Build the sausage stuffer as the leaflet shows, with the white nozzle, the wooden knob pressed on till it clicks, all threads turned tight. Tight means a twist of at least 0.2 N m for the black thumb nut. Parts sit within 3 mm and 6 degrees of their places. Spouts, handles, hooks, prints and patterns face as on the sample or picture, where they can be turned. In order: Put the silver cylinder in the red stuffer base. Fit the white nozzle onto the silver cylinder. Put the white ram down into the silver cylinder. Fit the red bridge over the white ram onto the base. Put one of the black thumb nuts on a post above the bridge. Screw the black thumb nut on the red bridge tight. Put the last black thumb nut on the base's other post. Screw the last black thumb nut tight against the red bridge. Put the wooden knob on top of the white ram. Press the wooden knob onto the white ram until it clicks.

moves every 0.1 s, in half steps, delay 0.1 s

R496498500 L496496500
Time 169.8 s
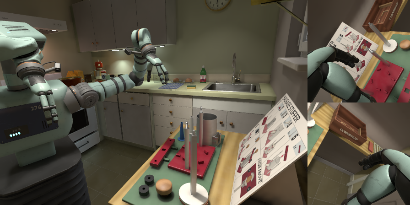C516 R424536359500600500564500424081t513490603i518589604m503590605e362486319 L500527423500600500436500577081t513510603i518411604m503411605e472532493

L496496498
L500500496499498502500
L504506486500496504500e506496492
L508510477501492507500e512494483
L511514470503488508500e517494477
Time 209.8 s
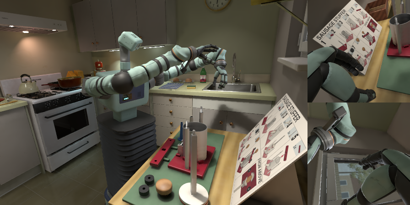C516 R575509463590542488538440571081t513490603i518589604m503590605e466526419 L585547477467594491474500596039t513487604i518435606m504435605e573522571

R473588457565520584500e499510497
R460580462562520581500e497508497
R452564476555516573500e497506497
R447552487547510565500e497510497
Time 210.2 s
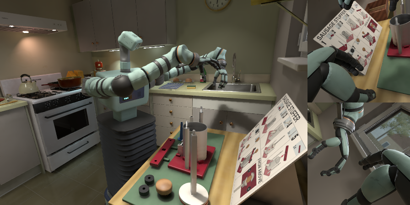C516 R567531455542590514584456531081t513490603i518589604m503590605e465529418 L585547476467594491474500596039t513487604i518435606m504435605e573522571

R445538495542506558500e499508497
R448526499536504551500e499504497
R453518501530502544500e500504500
R460508502524500535500e504502502
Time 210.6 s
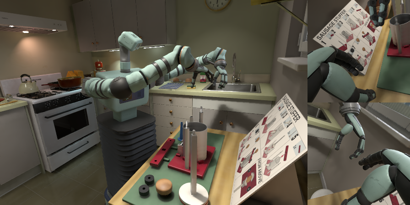C516 R555539455506592540597486519081t513490603i518589604m503590605e464531417 L585547477467594491474500596039t513487604i518435606m504435605e573522571

R466504502516500527500e501506503
R473502501513500519500e502504501
R482498501508498512500e501502503
R489498500e503502503
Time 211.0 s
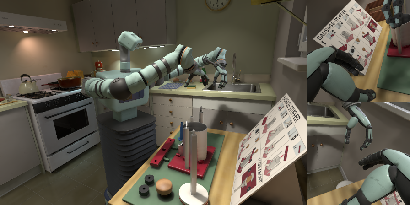C516 R549539456491587549598499518081t513490603i518589604m503590605e464532416 L585547477467594491474500596039t513487604i518435606m504435605e573522571

R496498500501500503500
hold
hold
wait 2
R496496500
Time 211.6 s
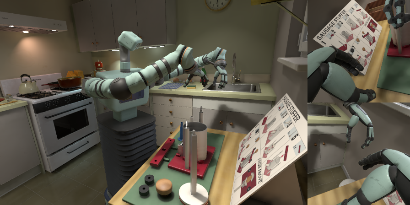C516 R549539456490586549598501518081t513490603i518589604m503590605e464531416 L585547477467594491474500596039t513487604i518435606m504435605e573522571

R493494501
hold
hold
hold
R496506500t500504501i500496501m500496500
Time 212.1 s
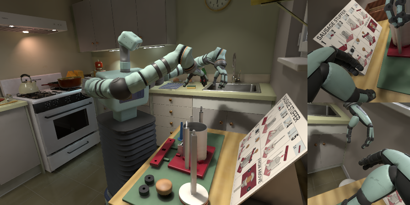C516 R548539456490587549598501518081t513490603i518589604m503590605e464531416 L585547477467594491474500596039t513487604i518435606m504435605e573522571

R496520500t500510501i500490501m500490500
R497542501t500511501i500488501m500488500
R497562501501500498500t500513500i500488500m500488500
R497580501t500511500i500489500m500488500
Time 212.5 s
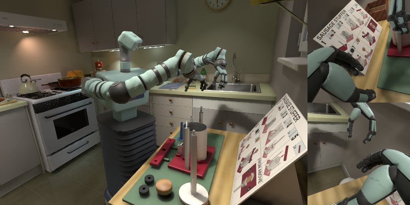C516 R548549456491586549598500518064t513501605i518577606m503578605e462538415 L585547477467594491474500596039t513487604i518435606m504435605e573522571

R496592500i500495500m500492500
R496596500t500512500i500493500
R497594501t500502500i500499500
R497584501t500504500i500497500m500498500
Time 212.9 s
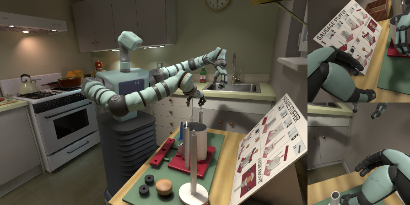C516 R549570456491586550598500518045t513512605i518569606m504570605e460552415 L585547477467594491474500596039t513487604i518435606m504435605e573522571

R497572501t501519496i500487498m500491498
R497548501t500501500i500498500m500498500
R496526500t500497500m500499500
R496510500
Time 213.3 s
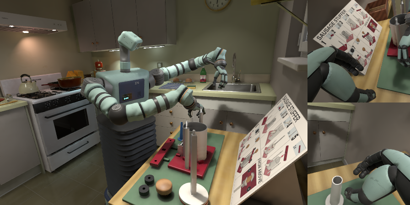C516 R549582456491586550598500518036t513517604i518564605m504566605e459559416 L585547477467594491474500596039t513487604i518435606m504435605e573522571

hold
hold
hold
R496504505
R496514509
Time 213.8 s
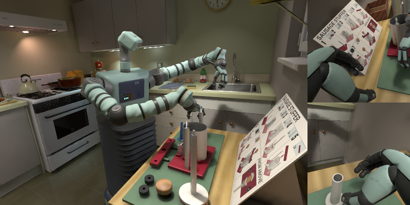C516 R548583456491586549598500518042t513512604i518567606m503567605e459560416 L585547477467594491474500596039t513487604i518435606m504435605e573522571

R494528517
R492538523498500499500
R493538525
R495534522
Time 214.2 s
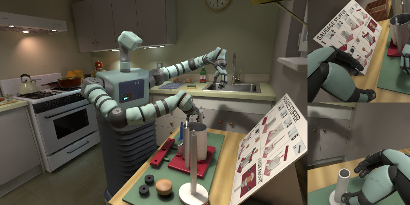C516 R548590460491587549598500518042t513512604i518567606m503567605e458565417 L585547477467594491474500596039t513487604i518435606m504435605e573522571

R493526516
R493516510
R496506505
hold
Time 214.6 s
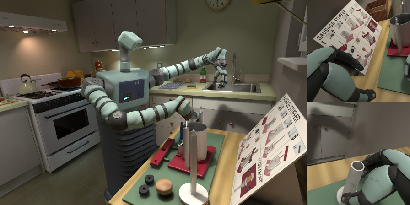C516 R547595463491587549598500518042t513512604i518567606m503567605e457567418 L585547477467594491474500596039t513487604i518435606m504435605e573522571

R497496501
Rt500505500i500495500m500495500
hold
Rt500505500i500494500
Rt500504500i500494500m500495500
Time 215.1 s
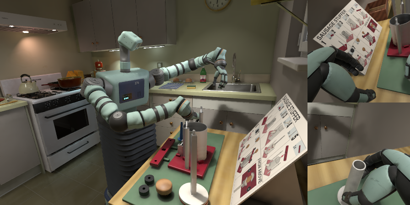C516 R547596463491587549598500518036t513515604i518563606m504563605e458568419 L585547477467594491474500596039t513487604i518435606m504435605e573522571

Rt500504500i500494500m500496500
Rt500504500i500494500m500496500
Rt500504500i500494500m500496500
Rt500504500i500494500m500496500
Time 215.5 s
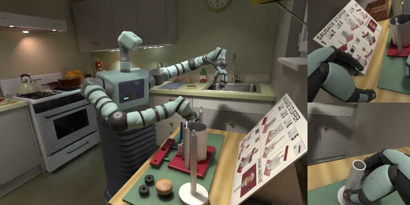C516 R547596463491587549598500518026t513519604i518557606m504559605e458568419 L585547477467594491474500596039t513487604i518435606m504435605e573522571

Rt500504500i500494500m500496500
Rt499500500i500497500m500496500
Rt500499500i500499499m500496500
Rm500496500
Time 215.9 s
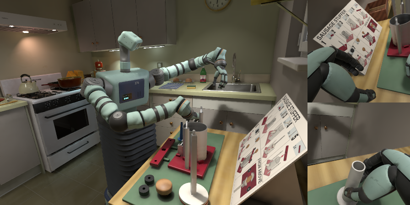C516 R547596463491587549598500518019t513521605i518552606m504553605e458568419 L585547477467594491474500596039t513487604i518435606m504435605e573522571

Rm500495500
Rm500495500
Rt500503500m500501500
Rt500508498i500497499m500500499
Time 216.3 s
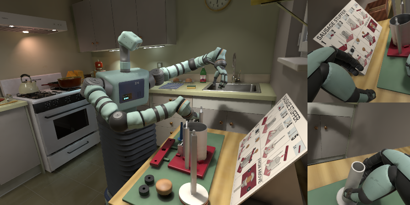C516 R547596463491587549598500518018t513519605i518552605m504549606e458568419 L585547477467594491474500596039t513487604i518435606m504435605e573522571

Rt500513497i500494498m500499498
Rm500497498
Rt501509498
Rt501509498i499493498m500497499
